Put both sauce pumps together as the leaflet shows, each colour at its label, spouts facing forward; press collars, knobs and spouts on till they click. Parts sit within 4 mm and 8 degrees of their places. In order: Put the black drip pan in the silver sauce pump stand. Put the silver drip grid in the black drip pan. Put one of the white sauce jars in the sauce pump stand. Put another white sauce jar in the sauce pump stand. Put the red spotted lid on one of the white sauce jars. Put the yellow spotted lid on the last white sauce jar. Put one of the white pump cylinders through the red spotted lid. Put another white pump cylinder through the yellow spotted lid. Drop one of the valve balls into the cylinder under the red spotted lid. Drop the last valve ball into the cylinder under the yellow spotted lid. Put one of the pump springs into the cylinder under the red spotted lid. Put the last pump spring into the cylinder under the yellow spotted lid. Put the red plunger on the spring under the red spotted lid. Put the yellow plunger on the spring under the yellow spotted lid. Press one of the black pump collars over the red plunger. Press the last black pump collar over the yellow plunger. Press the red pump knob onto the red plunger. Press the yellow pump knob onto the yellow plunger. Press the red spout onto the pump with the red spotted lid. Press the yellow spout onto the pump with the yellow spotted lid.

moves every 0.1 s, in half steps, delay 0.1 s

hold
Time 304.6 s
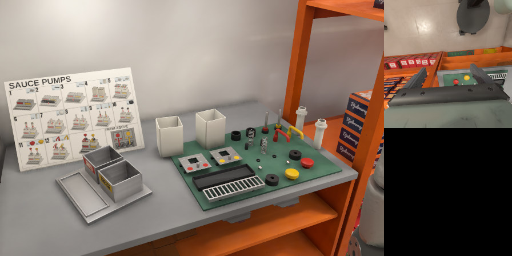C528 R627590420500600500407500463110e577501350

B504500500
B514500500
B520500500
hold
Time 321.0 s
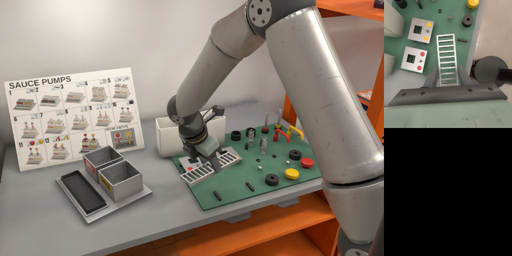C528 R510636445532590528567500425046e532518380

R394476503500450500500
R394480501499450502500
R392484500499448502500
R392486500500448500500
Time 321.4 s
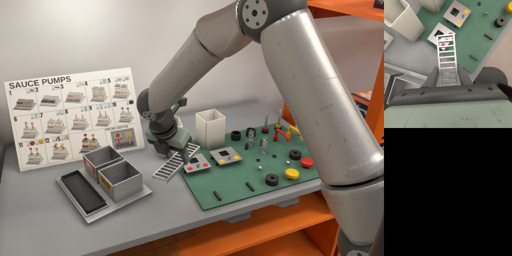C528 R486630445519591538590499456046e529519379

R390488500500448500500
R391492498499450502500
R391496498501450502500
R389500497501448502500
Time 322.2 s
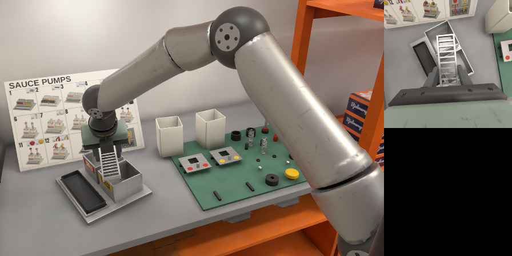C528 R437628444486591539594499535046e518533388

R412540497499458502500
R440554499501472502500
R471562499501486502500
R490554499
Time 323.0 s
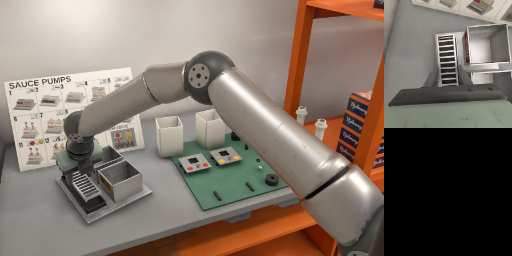C528 R416646443473591533577500564046e508551395

hold
R500508500
R500518500
R500524500
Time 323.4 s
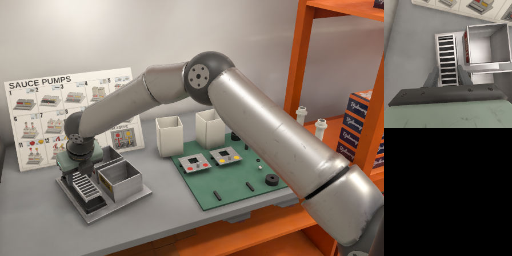C528 R416647443473591533577500563046e507552395

R502524501
R502520501
R500516500
hold
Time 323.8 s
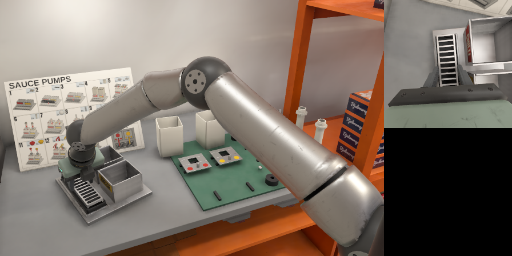C528 R416652443473591533577500563046e506554396

hold
hold
R500500500498500499511
hold
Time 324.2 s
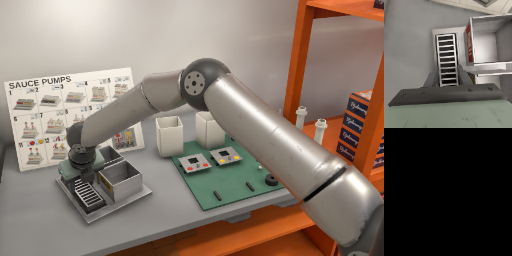C528 R416653443473591533577500563046e506555396

hold
hold
R500492500
R500478500
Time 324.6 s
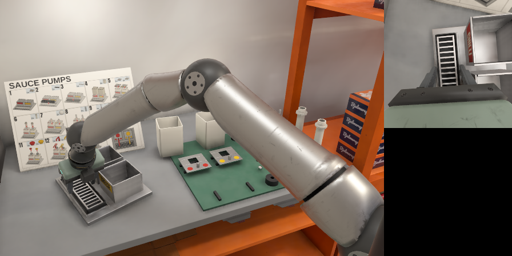C528 R416653443473591532577500563057e506555396

R511460507499510498500
R528444520495528497500
R544440530493542496540
R555454535489552493540
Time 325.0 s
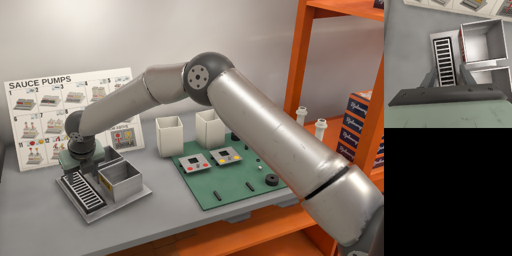C528 R419644445478592533583501555057e508551395

R572458548490560491540
R570462548489560495514
R555482535486558496500
R557484536486558498500
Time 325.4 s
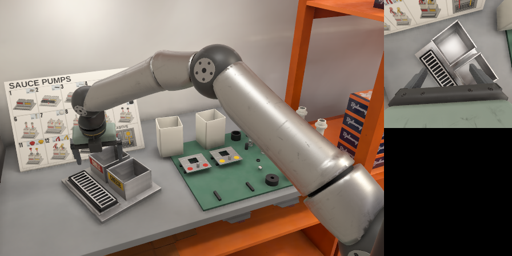C528 R432636454494595530599501516106e510549396

R558484538486558498500
R554488537487558501500
R554488537487558503500
R556488538486558505500
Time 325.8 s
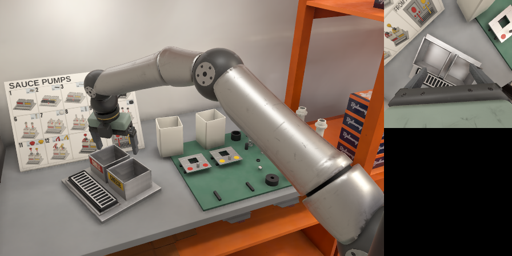C528 R444632462506598520596500471106e512551400

R554492537488558507500
R554492537490558508500
R554492537491558510500
R552492539491558510500
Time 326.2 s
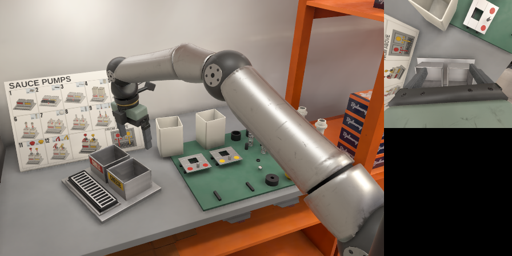C528 R457630470507600507573500432106e517554405

R552492539493558511500
R551494541495556511500
R553492541494556513500
R553494543496558514500
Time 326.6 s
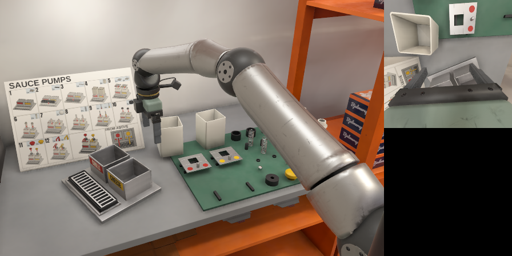C528 R468628479500600500536500407106e525554410

R553494543498558514500
R552496545500558515500
R556496548503558513500
R556496548503556513500
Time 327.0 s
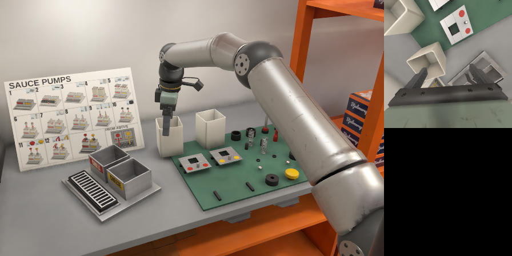C528 R480627489488599501490500400106e534551413

R557496548505556512500
R559496549505558512500
R559494551507558512500
R564498554510558511500
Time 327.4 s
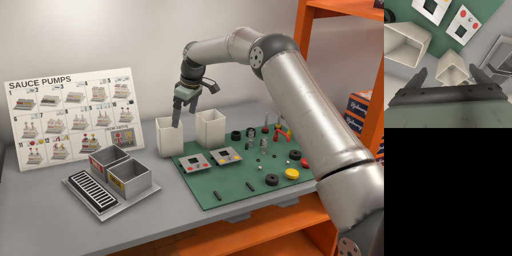C528 R493626500482598511448500415106e542547414

R568498555510556509500
R569496558511552507500
R561498549509542505500
R543500534505524503500
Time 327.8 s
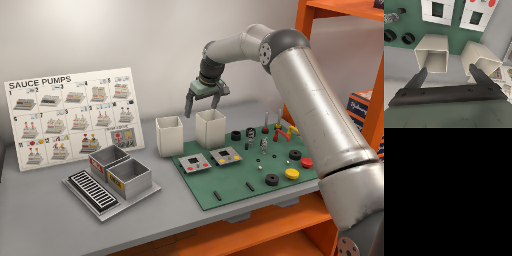C528 R508625512483595526417500445106e546546414

R524500519502510501500
R510500509
hold
hold
